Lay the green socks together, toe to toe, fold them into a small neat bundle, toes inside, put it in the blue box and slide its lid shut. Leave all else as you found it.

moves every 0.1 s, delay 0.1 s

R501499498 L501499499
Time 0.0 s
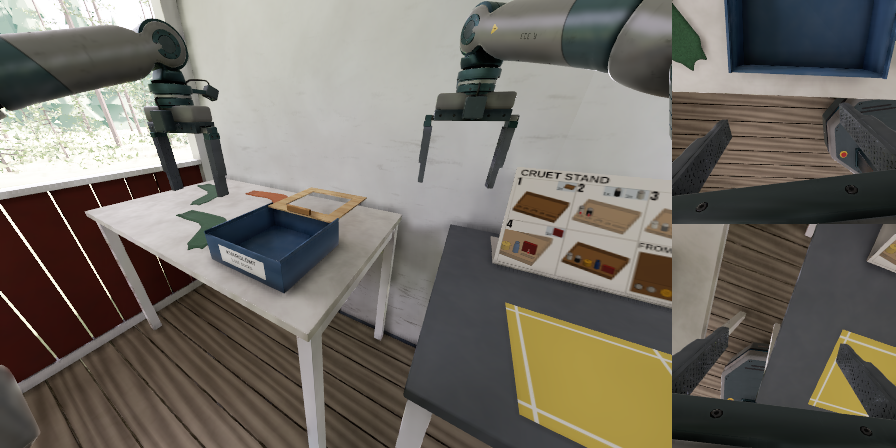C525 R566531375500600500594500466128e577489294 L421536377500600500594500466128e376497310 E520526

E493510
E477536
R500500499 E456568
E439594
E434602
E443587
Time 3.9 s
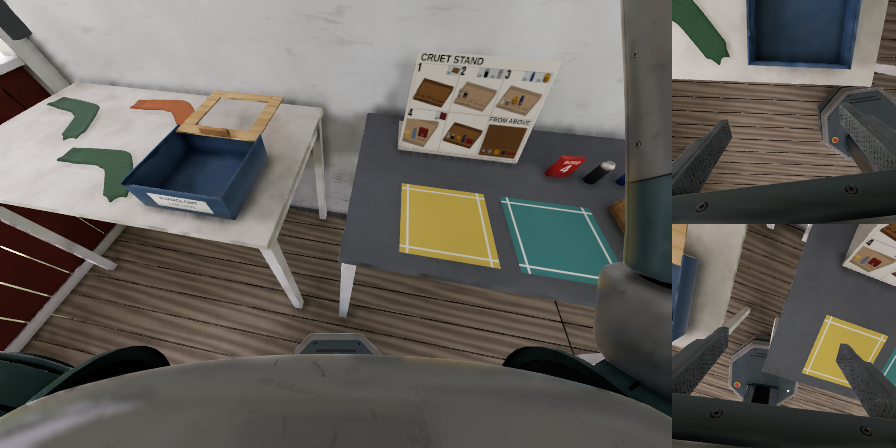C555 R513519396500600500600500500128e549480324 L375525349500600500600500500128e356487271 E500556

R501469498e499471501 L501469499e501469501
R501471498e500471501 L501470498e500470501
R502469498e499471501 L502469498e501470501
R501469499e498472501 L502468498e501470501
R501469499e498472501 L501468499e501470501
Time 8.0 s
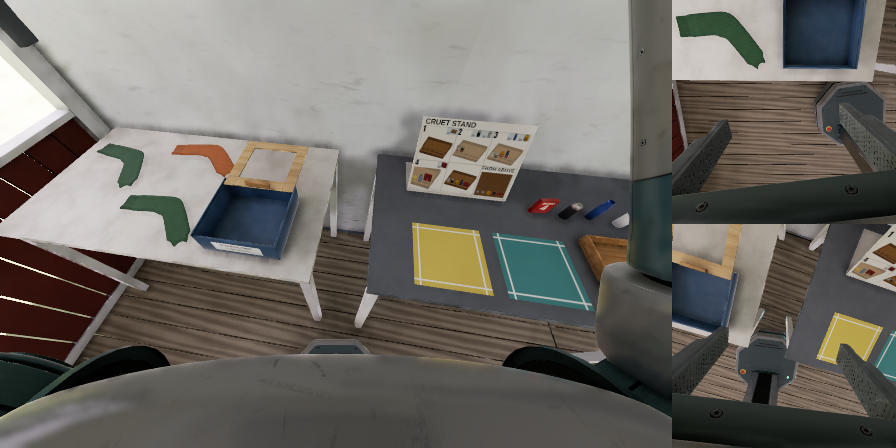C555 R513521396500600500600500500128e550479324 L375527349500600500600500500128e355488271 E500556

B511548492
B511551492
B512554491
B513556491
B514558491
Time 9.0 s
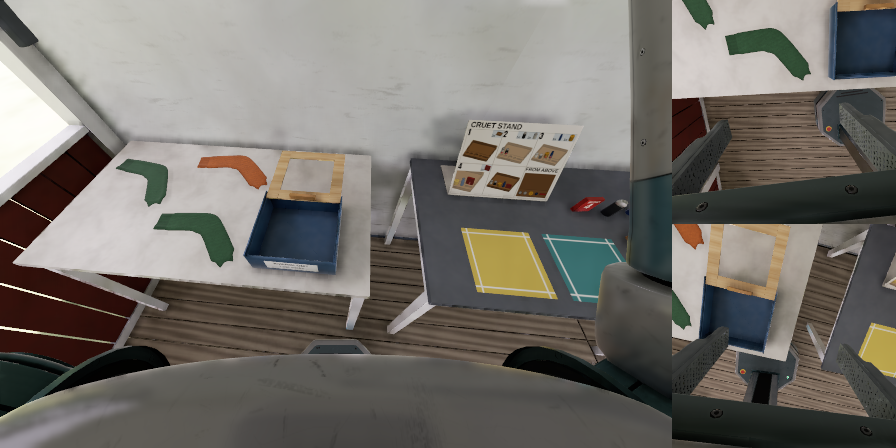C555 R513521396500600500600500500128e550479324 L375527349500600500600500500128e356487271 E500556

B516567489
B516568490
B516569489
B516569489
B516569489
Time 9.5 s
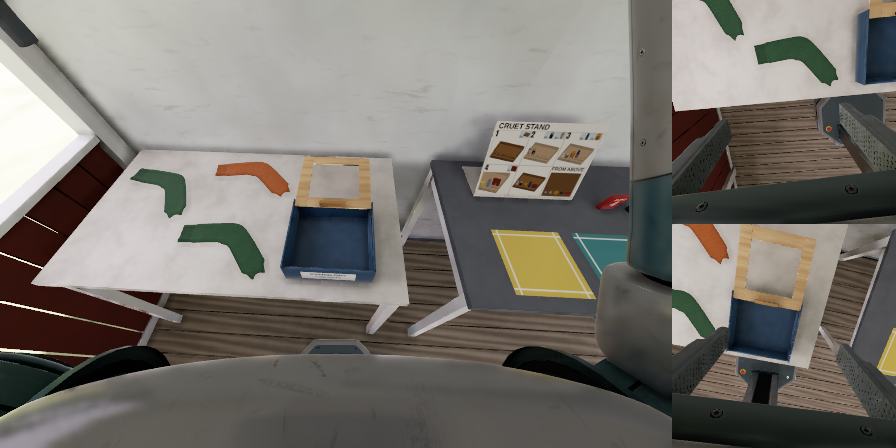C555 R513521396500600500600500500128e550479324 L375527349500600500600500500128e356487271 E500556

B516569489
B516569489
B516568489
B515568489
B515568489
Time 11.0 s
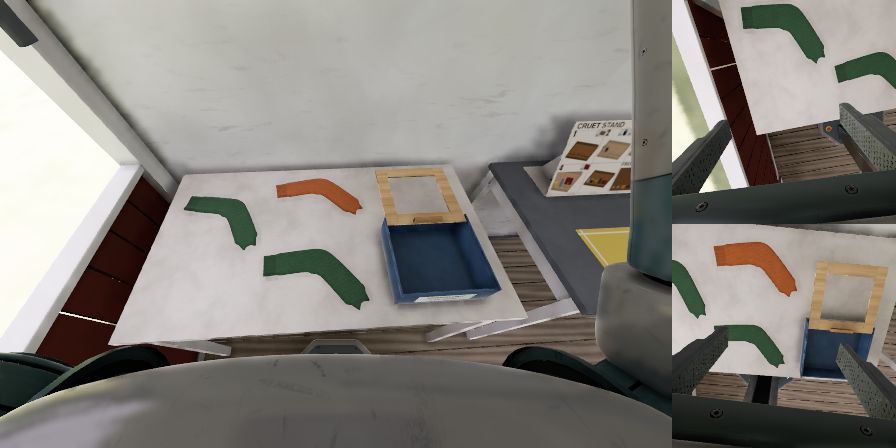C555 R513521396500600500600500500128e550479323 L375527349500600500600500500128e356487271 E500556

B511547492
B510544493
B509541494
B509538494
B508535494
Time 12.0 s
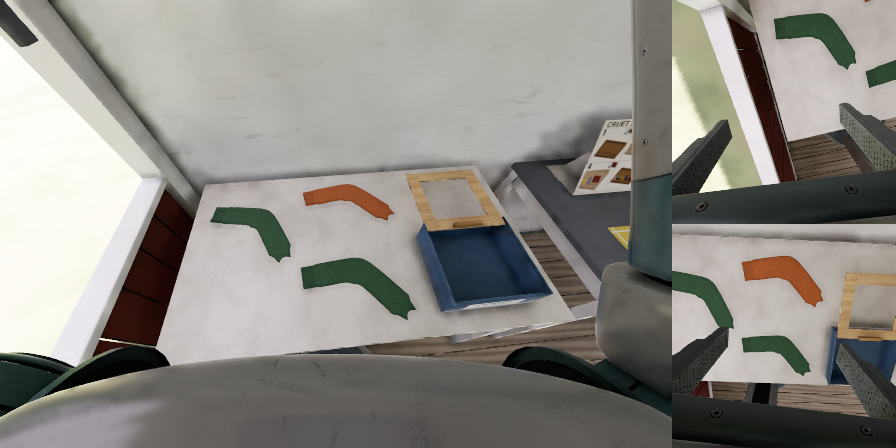C555 R513521396500600500600500500128e551479323 L376527349500600500600500500128e356487271 E500556

B503514498
B502510499
B501506499
hold
hold
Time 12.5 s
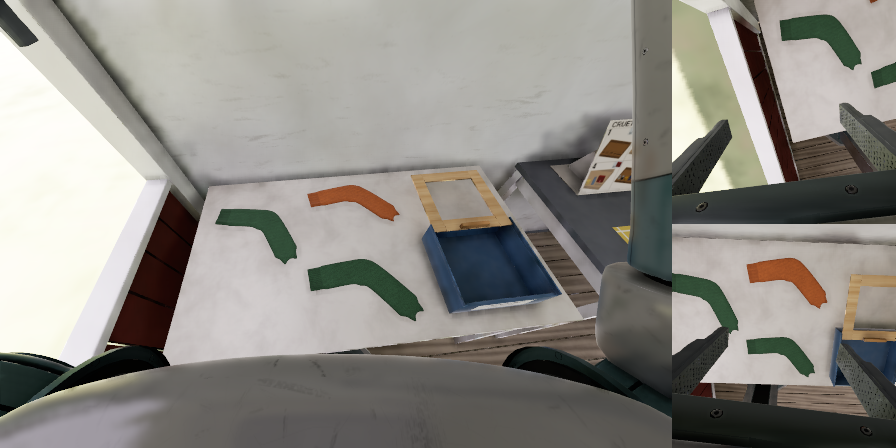C555 R513521396500600500600500500128e551479323 L376527349501600500600499500128e356487271 E500556

hold
hold
hold
R499503497500501500500 L501503500
R497507495500503500494 L502506502500500500494e497507506
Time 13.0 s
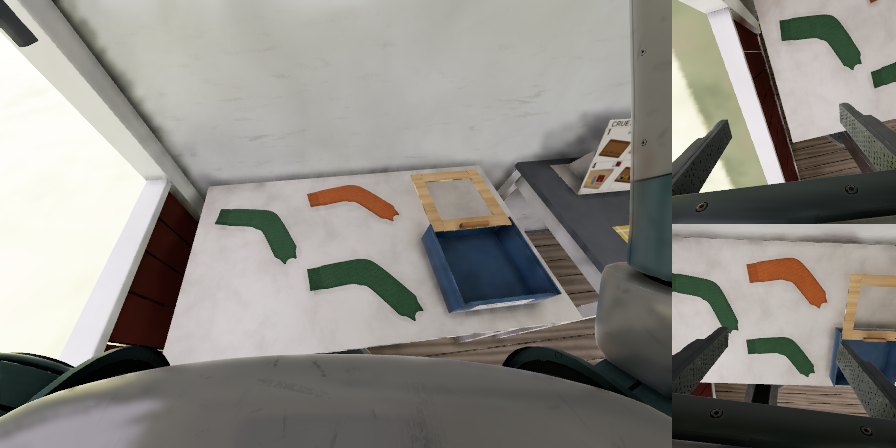C555 R513521396500600500600500500128e550479323 L375527349500600500600500500128e356488271 E500556

R493515491500505500500 L503514505e494514510
R489523487501508500494e514495497 L503521509500501500494e492520513
R483532483501511501500e517496497 L503531513e490523515
R479540480501513501492e520499500 L504539517500501500492e491528518
R474547477501515501500 L505546519
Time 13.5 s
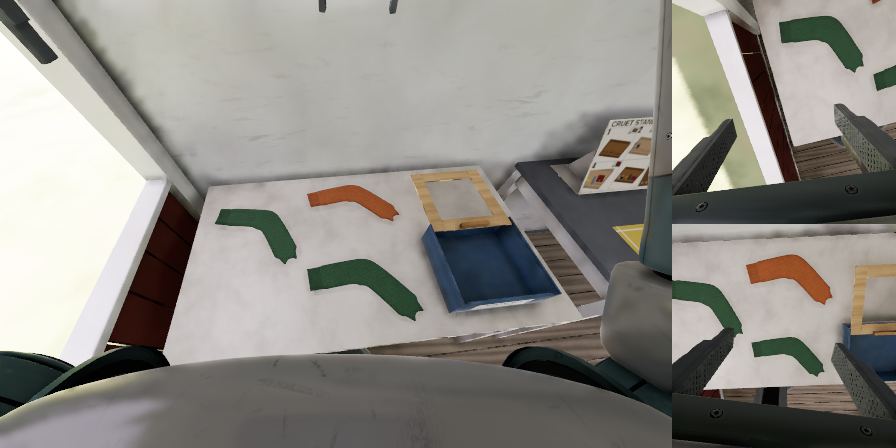C555 R507531391500600500599500489108e556477322 L376536353500600499600500499108e353495276 E500556

R472554474500517501491 L505552522501500499492
R469558472500518501500 L505556523
R468561471500518501492e495501501 L505559524501501499491
R468563471500518501500e493506505 L505560524
R468564472501518501492e491511509 L505561524500501499493e499527522
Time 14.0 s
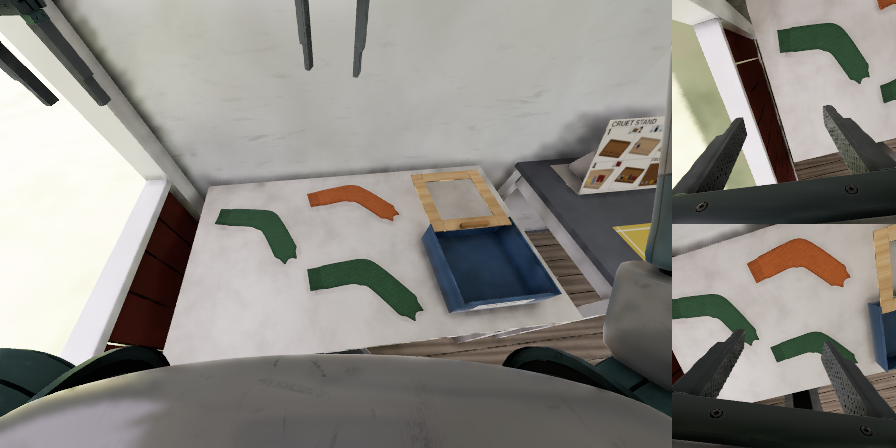C555 R495554381500600501594500465091e557477322 L378558362501600499600499499091e351504283 E500556

R469564472501518501500e487514510 L505561524
R469564473500518502493e481513509 L505562524501501499492
R469564473500517502500 L505562523e502528523
R470565473500517502493 L505562522501501500493e503527522
R471565473500516501500e473523513 L505563521e505526523
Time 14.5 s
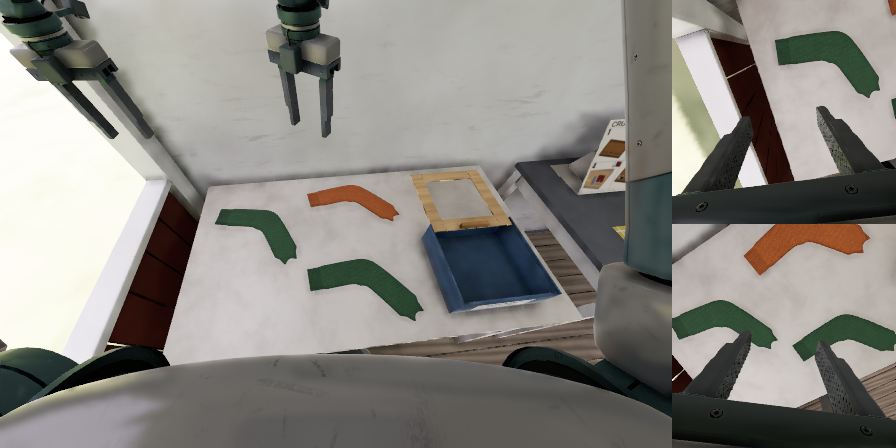C555 R482580371499600502583502444069e549482325 L379583372502600499600498498069e351515292 E500556

R472566474500516501493e473529516 L505564521501501499493e507524524
R472567475500515501500e478538521 L505564521e508525524
R473568476501514501494e481545524 L504565521501501499494e507533524
R474568477501513501500e484553526 L504565519e508536524
R476569478501512501495e485557525 L504566518501500500495e509536524
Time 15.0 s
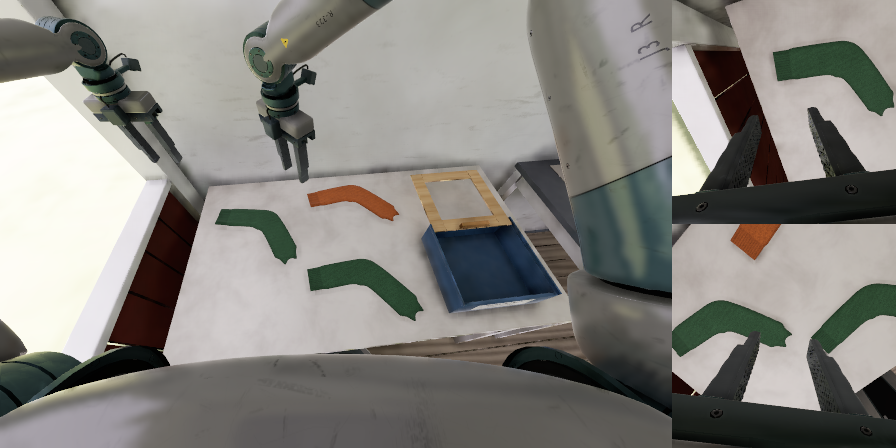C555 R471607362499600502569502428056e540496333 L380609381503600499600497496056e354526301 E500556

R478570480500510501500e487564525 L504567516501500500500e512533523
R480571482500509501496e488569523 L504568514501500500496e513532523
R481572483500507501500e489573521 L503569513e516533523
R483573484501507501496e490576517 L503570512501501500496e516536523
R483573485501506501500e492578513 L503570512e519538522
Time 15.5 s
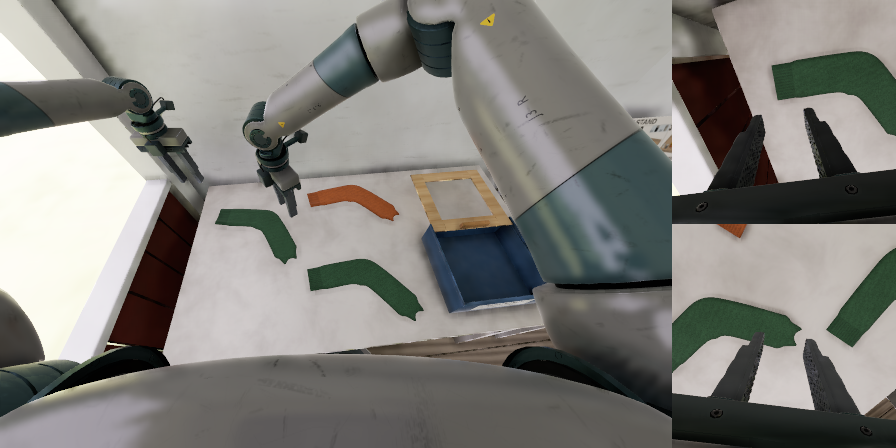C555 R463635355499600502560502420043e534522342 L381636387504600499600496496043e359539310 E500556

R485573486501506501497e491579508 L503571511501500500497e520540521
R485573487501506501500e491581504 L503570511501500500500e522542521
R486571487501506501500e491579499 L503568510e524542520
R489561488e491567495 L502558508
R492547491501503501500e495553494 L502544505
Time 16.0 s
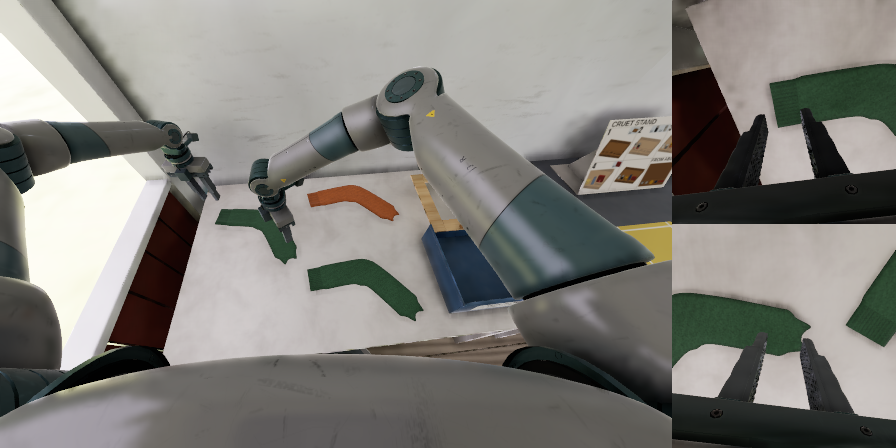C555 R456664350499600503553503416040e531553343 L382664391504600499600496496040e368555318 E500556

R496528494e498533496 L501526503
R498514497501501501497 L501513501501500500497
R500504498500501500497 L501504500501500500497
L501500499500500500497
R501499499500500500500
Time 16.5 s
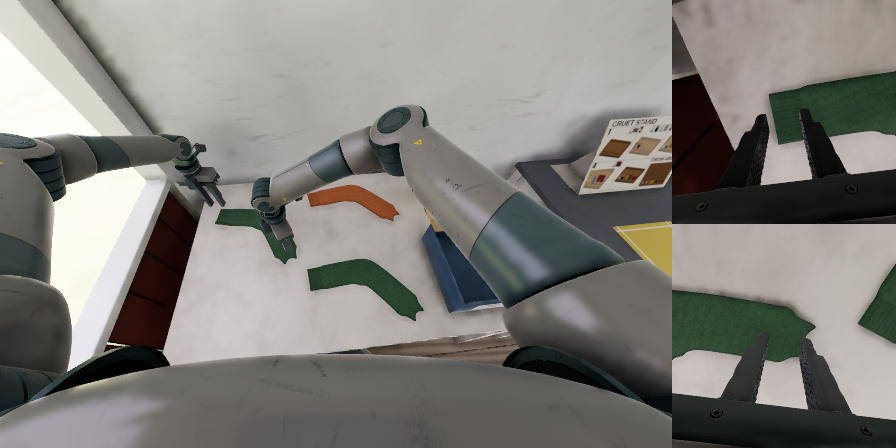C555 R455671349498600503552504415037e530561342 L382671393504600500600496496037e370559320 E500556

hold
L501498499
hold
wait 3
R502499498 L501498498
L502497498
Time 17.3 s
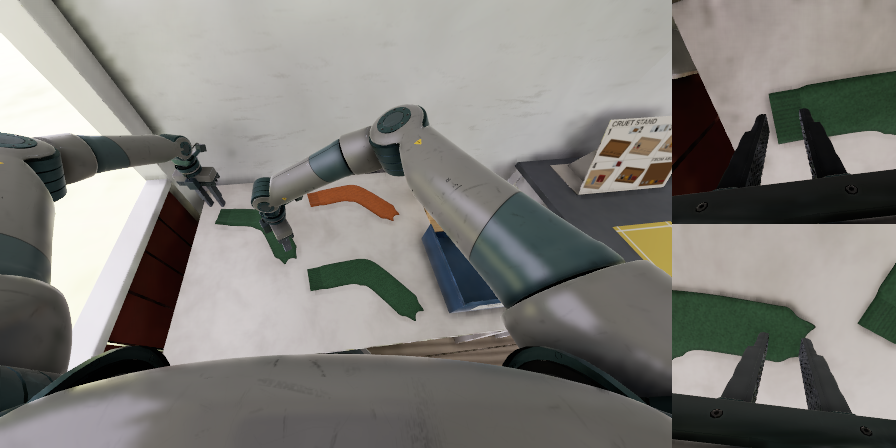C555 R455671349498600504552504415037e530561342 L382671393504600500600496496037e370559320 E500556

hold
hold
R501499499
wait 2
R501503498 L501503497
R500509495 L500510494
R500518492500501500500 L500519490
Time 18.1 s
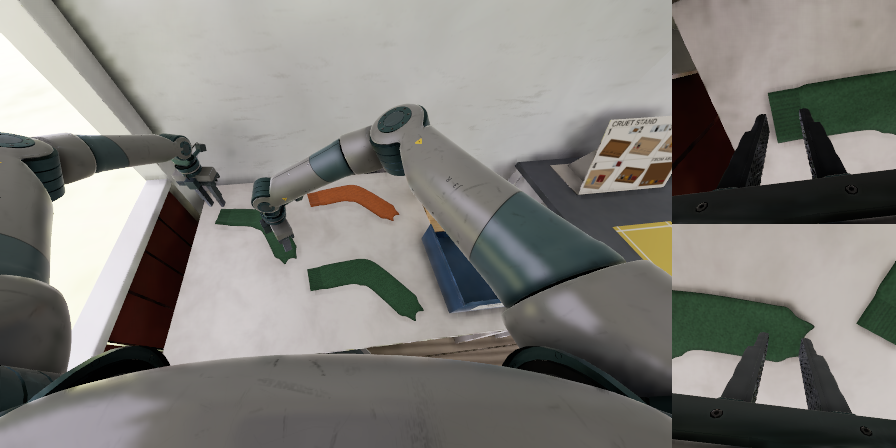C555 R455671349498600504552504415037e530562342 L383671392504600500600496496037e370560320 E500556

R500526489 L499527486
R500529488 L499528486
R500526491 L500525489
R500519494 L501519493
R501513497 L501513496
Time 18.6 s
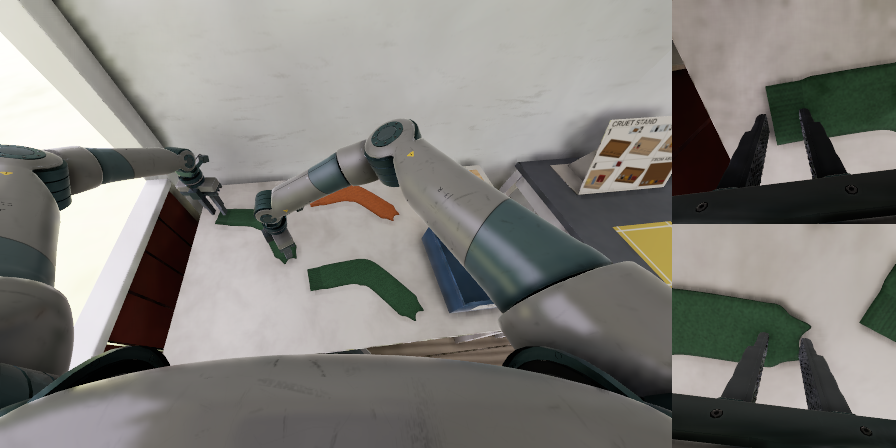C555 R455681345498600503551504414037e528569340 L382681388504600500600496496037e370565319 E500556

R501508499 L501508498
R501506499 L501504499
R501504499 L501503499
R501503499 L501503499
R501502499
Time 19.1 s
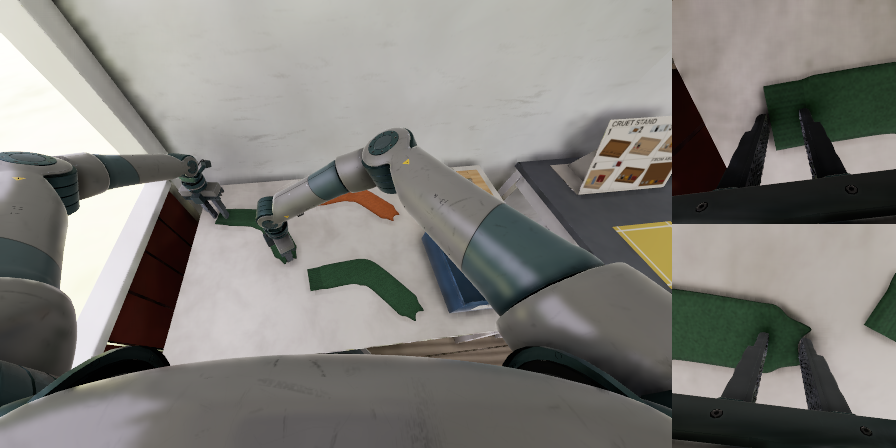C555 R455684345498600503551504414037e528571339 L382684388504600500600496496037e371567319 E500556

L501501499
hold
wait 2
R501500499
R501502499 L501500499
R501503499 L501501499
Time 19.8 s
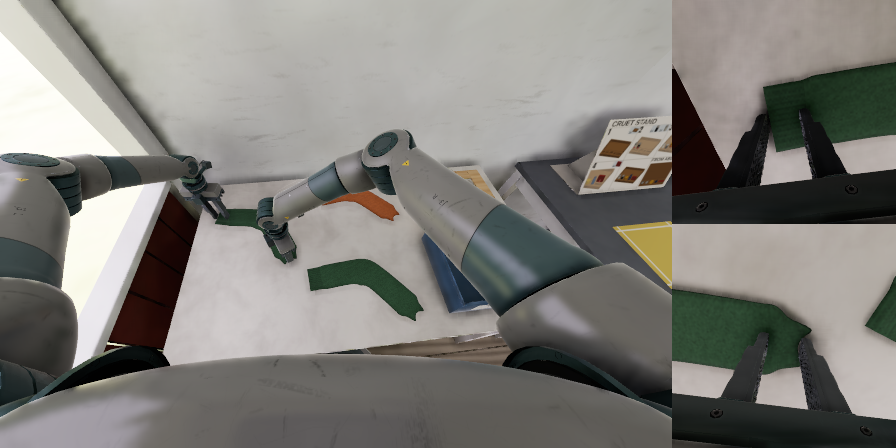C555 R455685345498600504551504414037e528571339 L382685388504600500600496496037e371568319 E500556

R501503499
R501504499 L501501499
R501503499 L501501499
L501502499
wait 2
R500503501500501500494 L502501499500500500494
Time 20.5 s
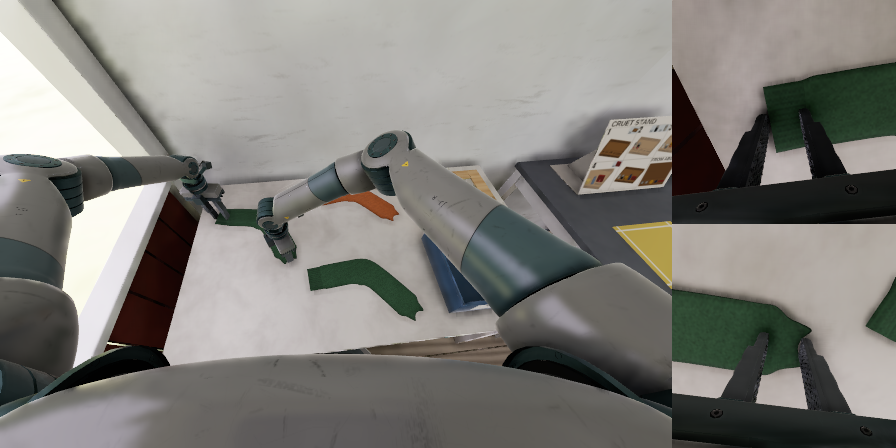C555 R455685345498600503551504414037e527572339 L382685388504600500600496496037e371568319 E500556

R499502502500501500490e502509498 L504501499500500500490
R498502504500501500490e503513497 L505501498500500501490
R498502505501500501490e504513498 L506501498500500501490
R498502506501500501490e502510498 L508502498500500501490
R497502507501500500492e499508497 L509502498500500500492
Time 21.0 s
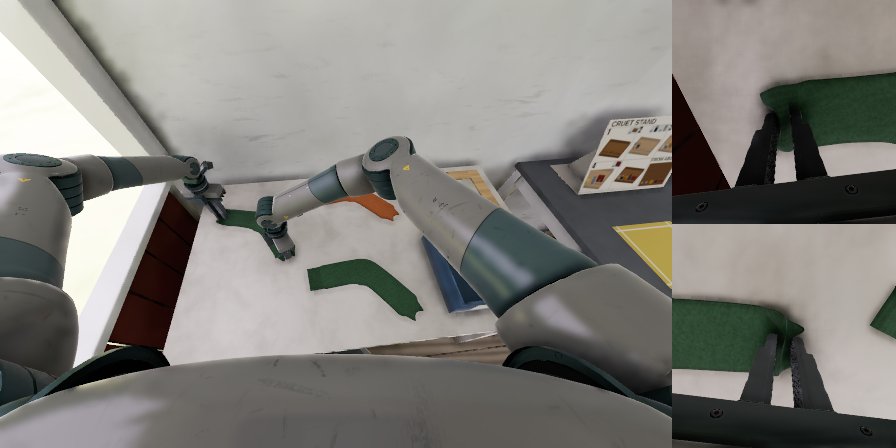C555 R454685347498600504551504414012e528575339 L384685388504600500600496496011e371568320 E500556

R497502506500500500494e497506497 L509502499500500500495
R497502506 L508502499
R498502505 L507502499
R499501504 L507500499
R498492506 L509491499
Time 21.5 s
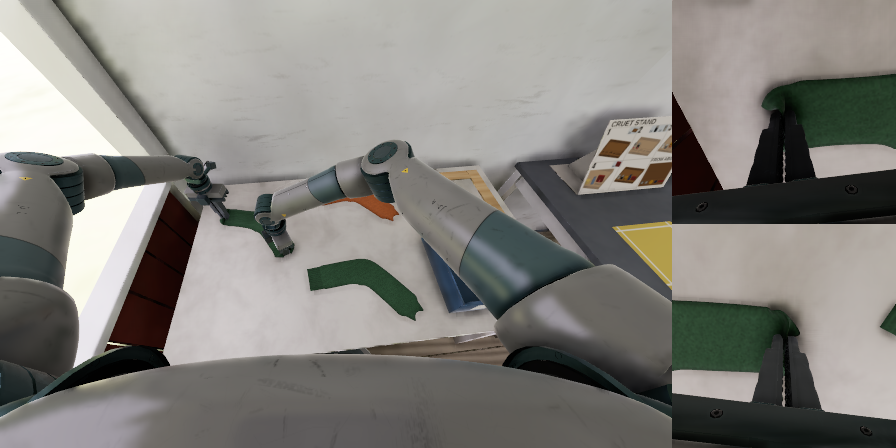C555 R452685349498600503551504414004e527576338 L386685388504600500600496496004e372568320 E500556

R497480508 L512479500
R496464511501499500500 L515463501
R495451512 L517450501e491467498
R494441514 L518441499e491463499
R492435515 L518436499e491459497
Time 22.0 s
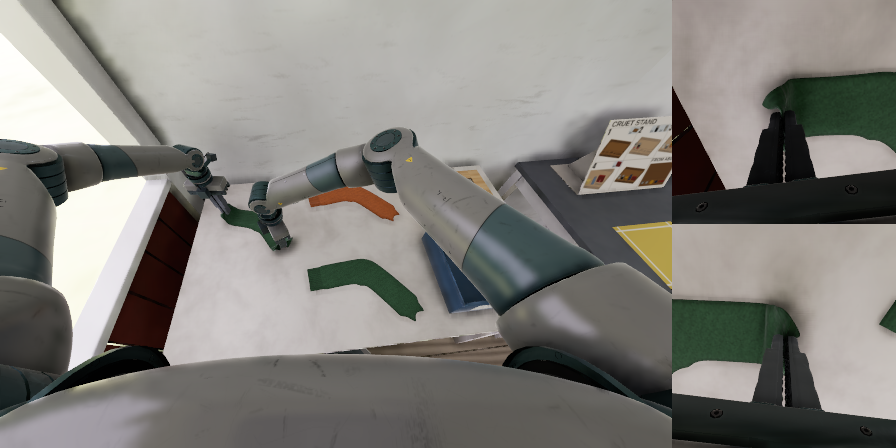C555 R451672353498600504552505414004e528567340 L392672388504600500600496496004e369558319 E500556

R493434514 L519435498
R497434510 L520436496
R508437502500499500500 L525438491
R521441494499498500500 L530442486500499500500
R533454488 L535454481500498500500e497472496
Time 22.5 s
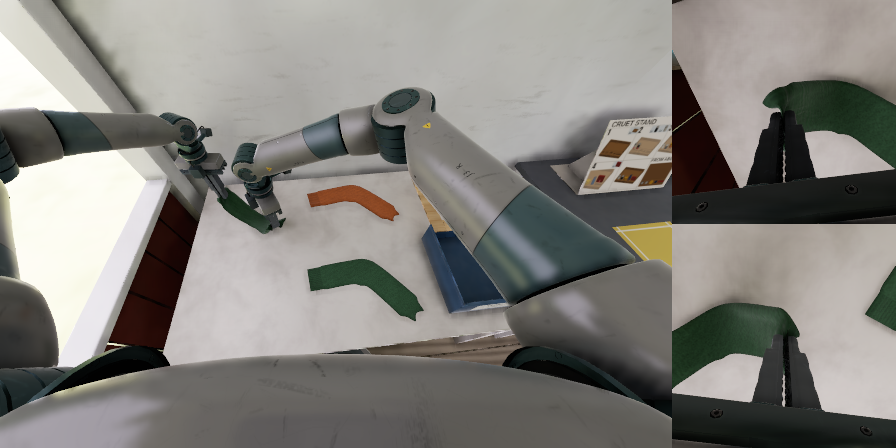C555 R451647356498600504552505415004e532551343 L400648386504600500600496496004e365544316 E500556

R542469484500497500500 L540469477499497500500e501477499
R550482481500497500500 L547482474499497500500
R556490478500496500500 L552490471499496500500
R561494476499496500500 L558493469500496500500
R565496473499496500500e559486502 L561495467500496500500e516492514
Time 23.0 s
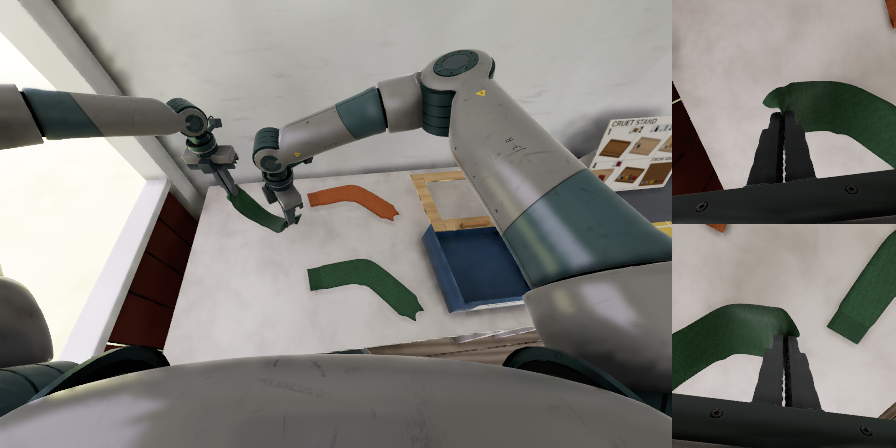C555 R470638349497600504556505417004e551542347 L418639377503600500600497501004e366536317 E500556

R566497473499496500500e559487500 L562496466500496500500e519492516
R567498473499496500500 L562498465500496499500e522493518
R565499474499496500500 L561499466499496499500
R564501474499496499500 L559500467499496499500
R563502475500496499500 L559501467499496500500
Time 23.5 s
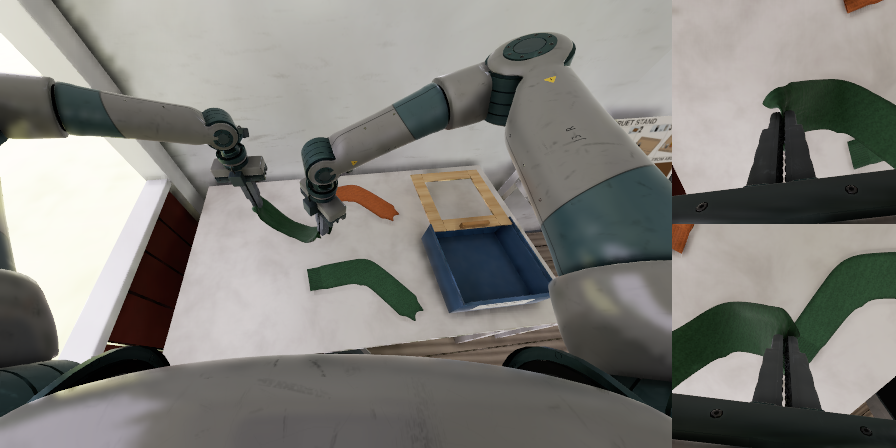C555 R495638340497600504560505420004e575537346 L442638364504600501600496506004e374533324 E500556

R562502475500496499500e556496488 L559502467500496500500e534499524
R562503475500496499500e556496485 L559503467500496500500e539500526
R561503475499496500500e556497482 L559503468500496499500e541501525
R560504476499496500500e556500479 L557504468500496499500
R559505476499496500500e555500477 L556505469500496499500
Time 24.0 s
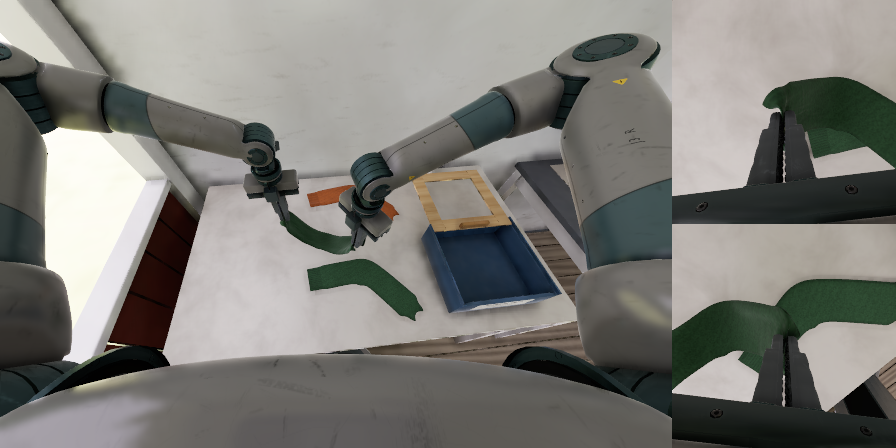C555 R519639331496600503565505424004e597536340 L464640352503600501599497512004e389533334 E500556

R560507476500496499500 L557507468500496499500
R562509475500496499500 L559509467500496499500
R562512475500496499500 L559512466500496500500
R559513476500496500500e560514460 L557512468500496500500
R549511479500496500500e553518461 L548511473
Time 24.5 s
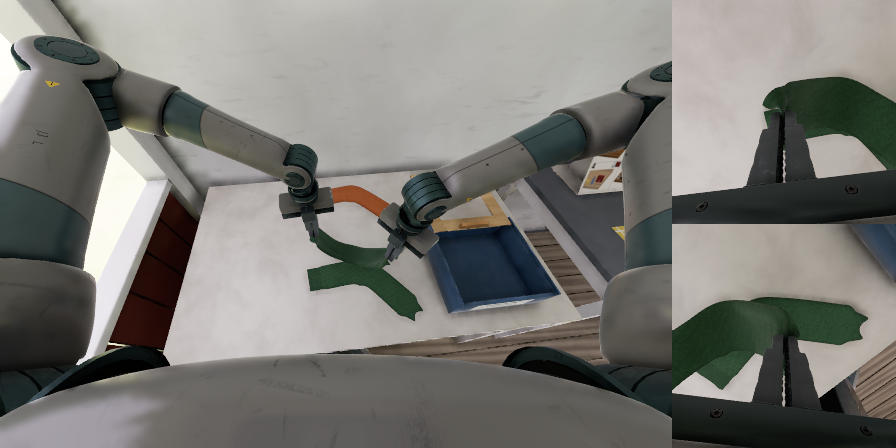C555 R543643322496600503569505428004e621540328 L487644340503600501598497517004e409539343 E500556

R537509484e542518467 L536508480500497499500e538511509
R522505490e524511479 L521505487
Re511505490
hold
hold
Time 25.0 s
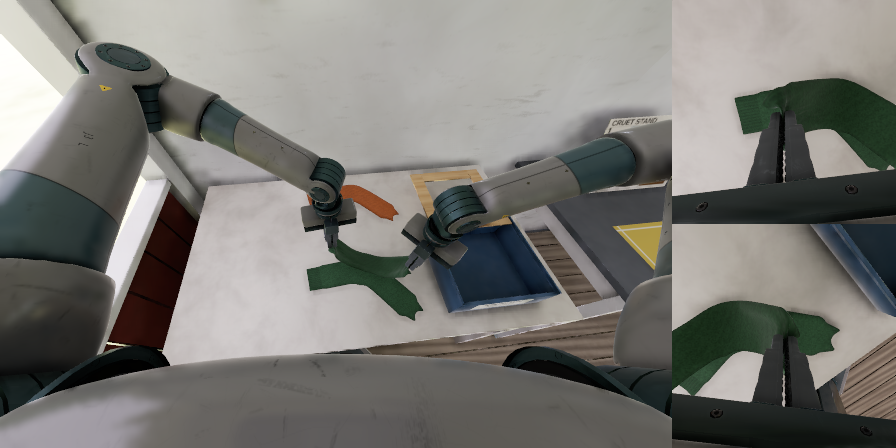C555 R553645318496600503571505429004e632544319 L496646335504600501598496520004e419541345 E500556

R499500499500500499500
hold
hold
hold
hold
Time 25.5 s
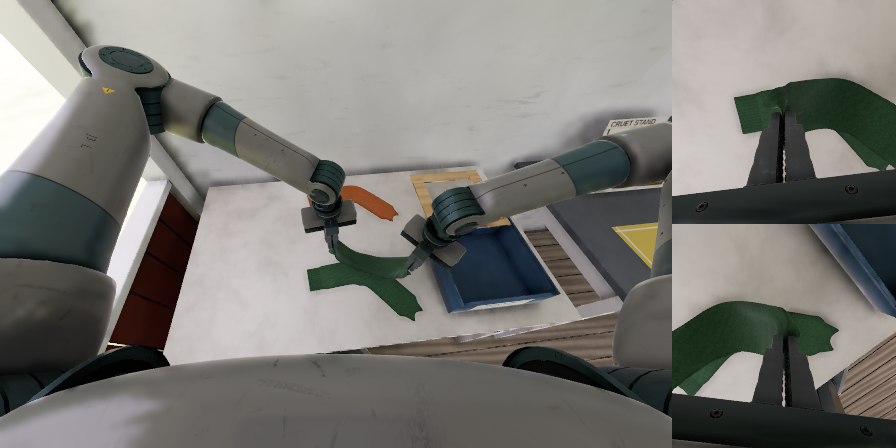C555 R552646318497600503571504429004e631544320 L496647334504600501598496520004e419541345 E500556

hold
R499499499 L499500499
R498499499 L498500499
hold
hold
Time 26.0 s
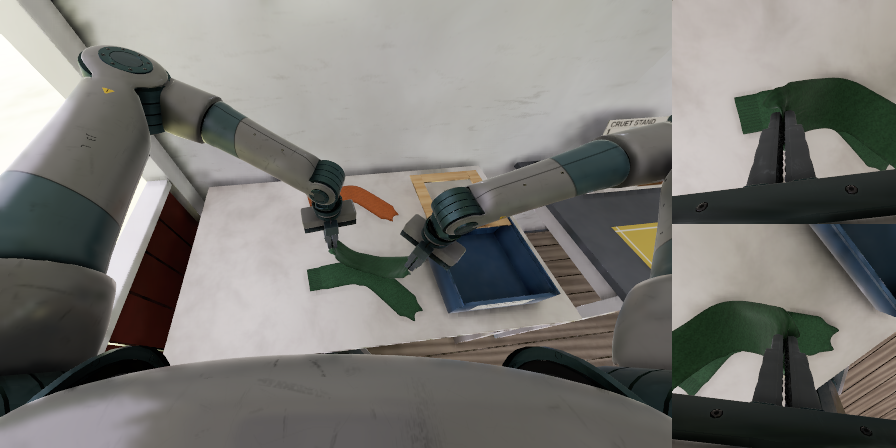C555 R552646318497600503571504429004e631544320 L496647335504600501598496520004e419541345 E500556

R499500499
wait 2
R499514496500499500500 L498514495
R498529492500498500500 L495529491500499500500
R499546485e499544500 L490545485
R501553480e503556493 L486553481500498500500
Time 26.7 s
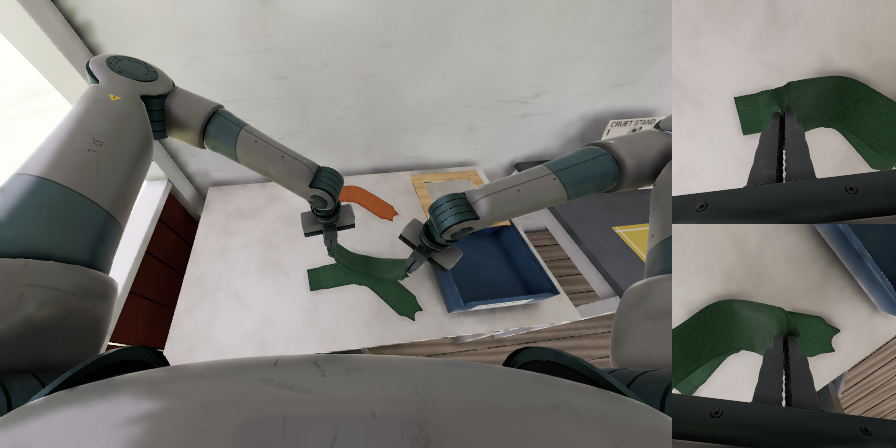C555 R552653316497600503572504430004e630550321 L495654333504600501598496521004e418547345 E500556

R505554474 L481553478
R507551469e511557479 L477550477e488539495
R509545468e513552474 L476543478e486534494
R510538470 L476537481e486527493
R510529475 L479528485e486522493
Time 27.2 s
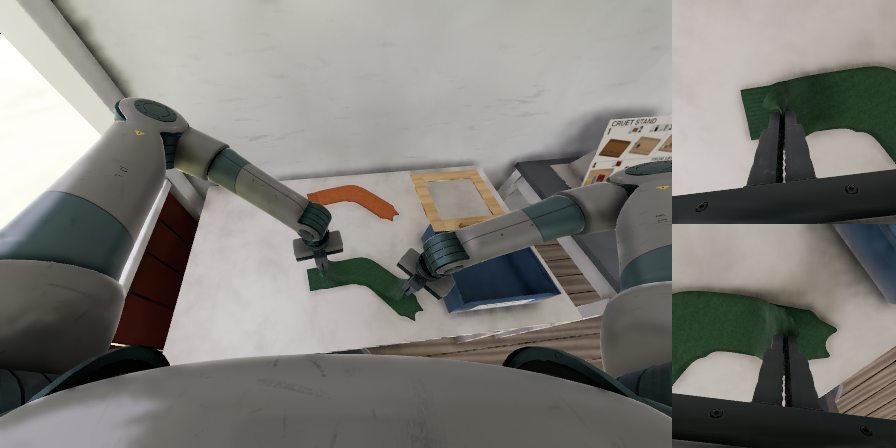C555 R555672305497600503572504431004e634571313 L487672325504600501598496522004e414561343 E500556

R510521480500500500533e512523478 L481520488500500500531
R510512484e513514480 L482512491e483513493
R510505486500500500540e512507483 L484505493500500500531e481510493
R508500491500500500518 L487500496e484506494
R504497495 L491497498500500500495
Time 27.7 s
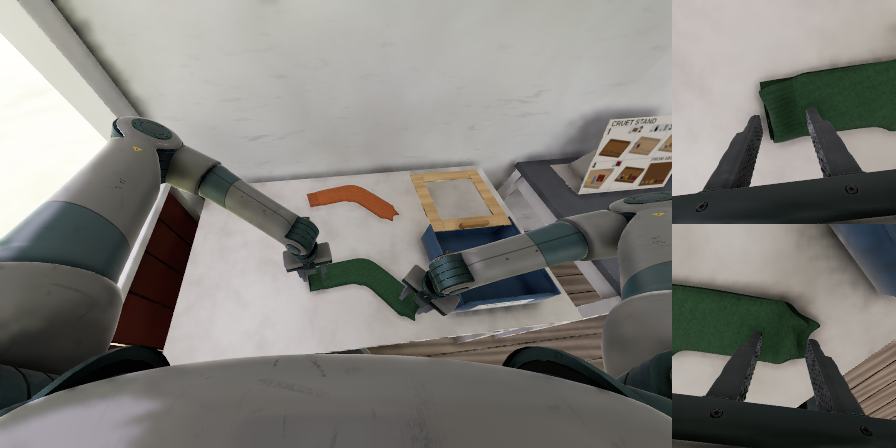C555 R559677299497600503572504431055e638577306 L480677321504600501598496522052e407567341 E500556

R496495505500500500495 L497495500
R489493511 L501493502
R489494512 L503494501
R492496507
hold
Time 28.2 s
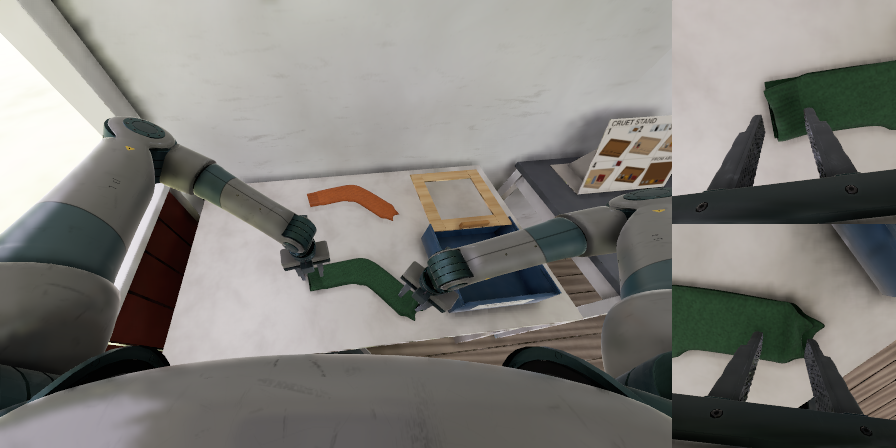C555 R556675302497600503572504431050e636576309 L480675322504600501598496522047e407565340 E500556

hold
hold
hold
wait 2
R500507498500500499500 L500507500500501499500
R501514498499501498500 L500515500501501498500
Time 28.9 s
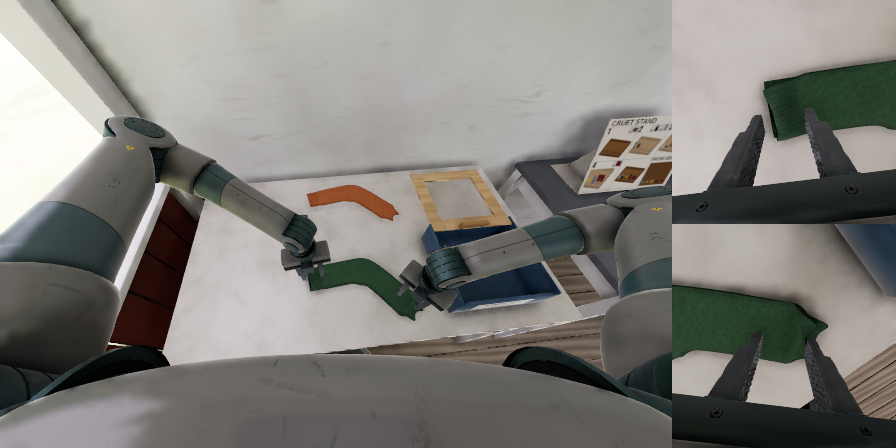C555 R556676302497600503572504431050e636576309 L480675322504600501598496522047e407565341 E500556

R501521498498502498500 L500523500501501497500
R501523498498502498500 L500525499501501497500
R500521498 L500522499
R501517498499501499497 L501517499500501498497e495518493
R500511499 L501510500
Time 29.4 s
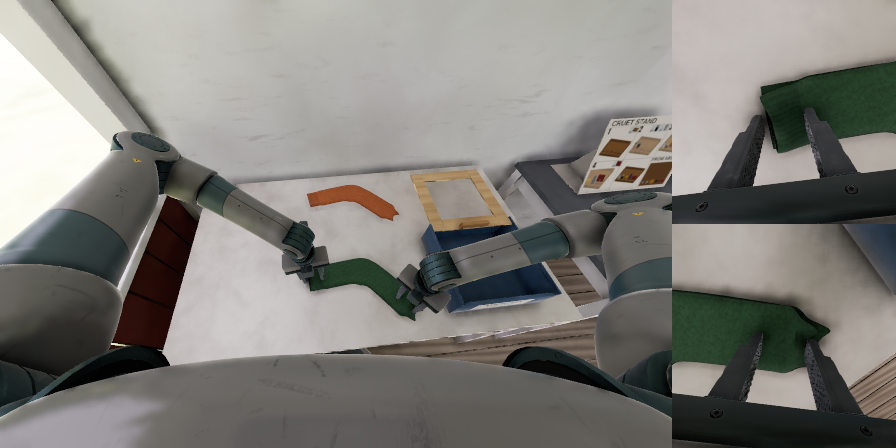C555 R557684302499600500570501429047e633581310 L480684322507600501598493520045e405573338 E500556

R500506500500500500490 L501506500500500499490
R498503501 L502502500
R498503501500500500490 L504502500501500500490
R497502503500500500490 L507502501500500500490
R496502504500500499490 L508502501500500501490
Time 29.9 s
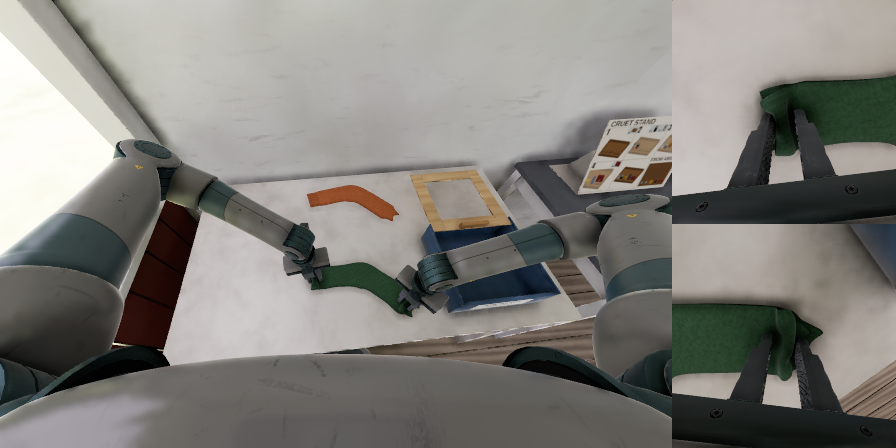C555 R556685303499600500570501429027e633582310 L482685322508600502598492520025e405575338 E500556

R494502505500500499490 L509502501500500501490
R494502506500500499491 L509502501500500501490
R493502507500500500491 L507503501500500500492
R493501508 L506503501500500500492
R491494509501499501495e493494510 L503503500
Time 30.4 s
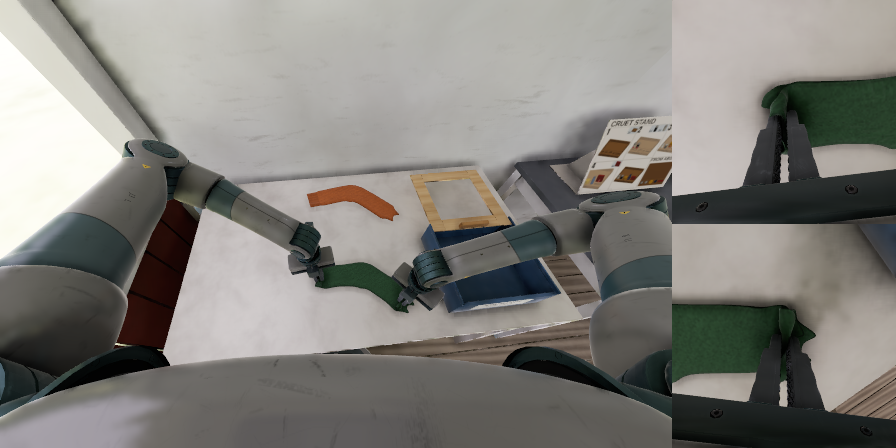C555 R554685305500600500570500429007e630582313 L485685323508600502598492520008e408576339 E500556

R490485510501497501500 L502502500500500499500
R487472513502493502500 L501501499501500498500
R484461516501490502500 L500501499501499496500
R478455521501486502500 L500500498501499495500
R472455526500483501500 L500499498501500494500
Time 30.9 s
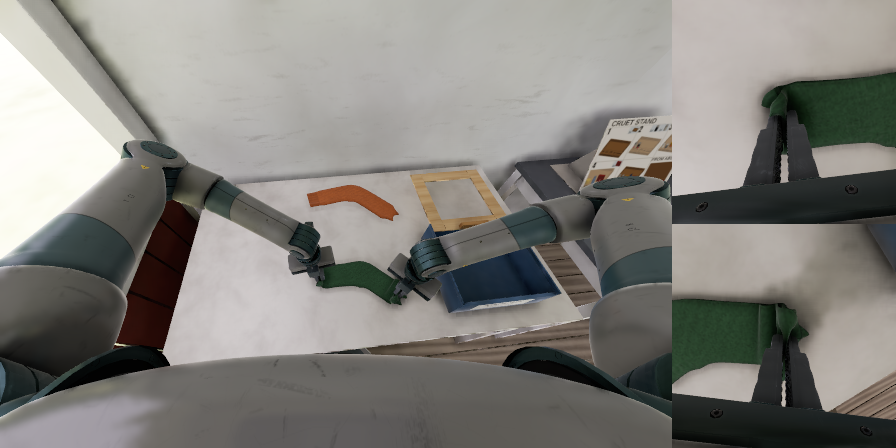C555 R548675310497600502577503436005e628575318 L485685323511599502597489520007e406576338 E500556

R465466529500482501500 L500497498501500494500
R460479530500481502500e464479532 L500496499502500493500
R455491527501482504500e463487529 L500494499502500492500
R452499523503481506500 L500493499502500491500
R452509518504481508500 L500492499502500490500
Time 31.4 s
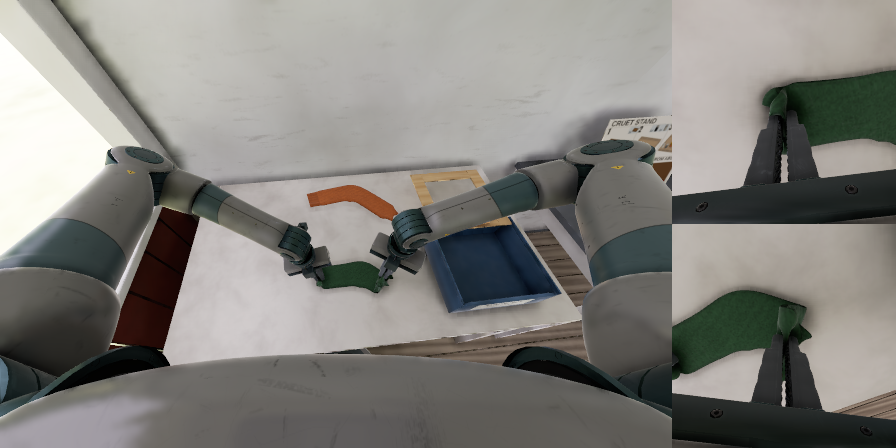C555 R533666321494600501590506457005e615567330 L485683323520598504596479520007e399577334 E500556

R454520514505481509500 L500493499502500490500e477500489
R461530510504485509500 L501493499502500491500e480500490
R470535507504490508500 L501495499502500493500
R479534504503494506500 L501496500501500495500
R486530502502497505500
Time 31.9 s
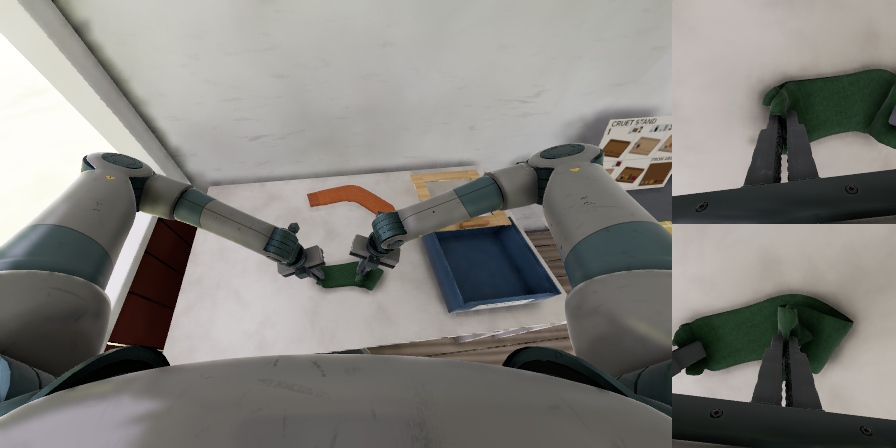C555 R519677326483598504595518475005e607575332 L486681323531595507593468519007e391578330 E500556

R492520501
hold
hold
R500501499
hold
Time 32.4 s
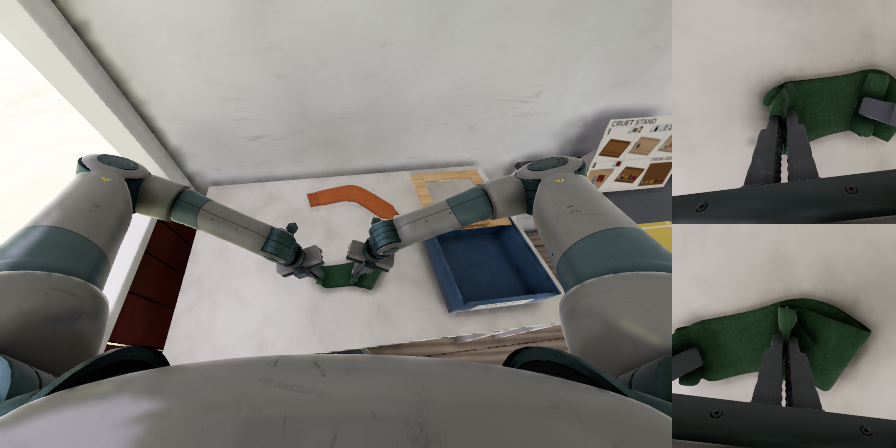C555 R516682326480598504595520476005e606579331 L486681323532594507592467519007e390577330 E500556

hold
R500500499500500500519
R500499499 L501499499
R500497499500500500518 L501498499
R501494499 L502497499
R504488498500500500503 L502496500500499500500
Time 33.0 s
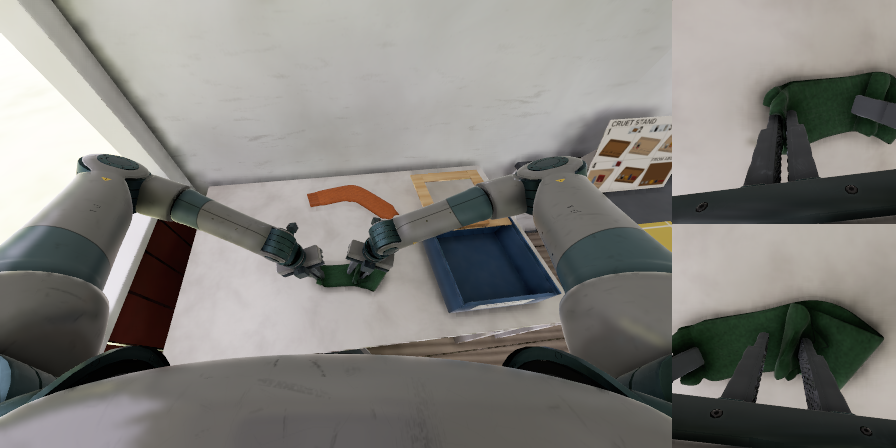C555 R516681326480598504595520476037e606579331 L486681323532594507592467519007e390577330 E500556

R510477497 L503495500
R518466495500500500506e519472498 L504493500500499501500
R529461494500501499500 L506489500500500502500
R541462492499503498507 L510484501500502504500
R553465491498505497500 L516476503499504507500
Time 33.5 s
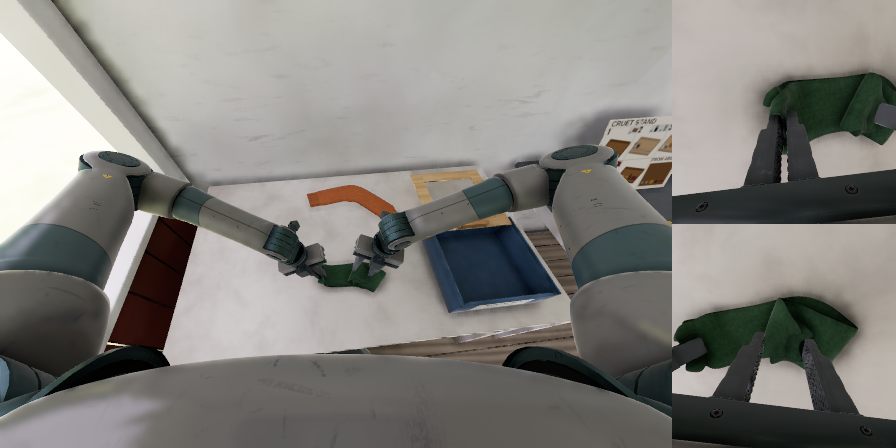C555 R524669325481598505595520475053e615569329 L488677324531595507593469520007e393576332 E500556

R562469490498508496507 L523470505499507510500
R568471490497510495500e553466464 L529467506499508511500e556460531
R571474490497511494508 L531469506499509511500
R572475491496512493500 L532475505499510510500
R572477491496514493509 L532482504500510508500
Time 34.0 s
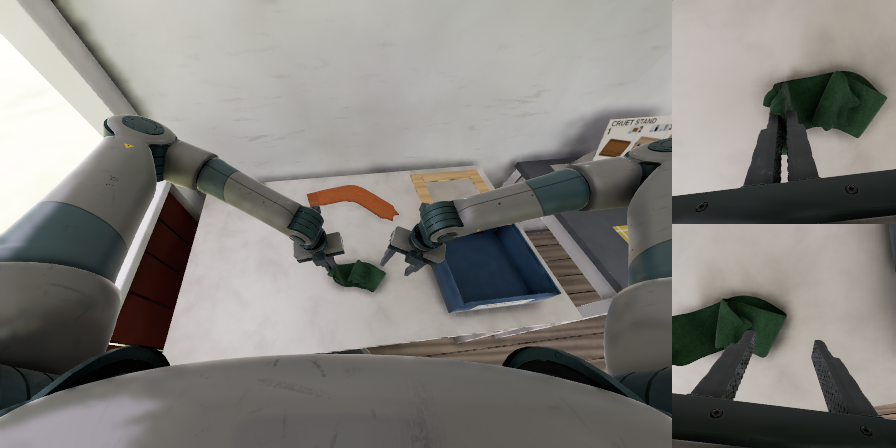C555 R550658322487599503592513462068e636557315 L498666326518598503598482510007e412562343 E500556

R572478491496516493500e547473446 L536490504500510505500
R572479491497518493510 L540495502500511503500
R568481492497520493500 L545500500499512503500
R560484492498522493508 L547504497499513503500e557501504
R543488494498524495500 L545513495500514503500e557507501
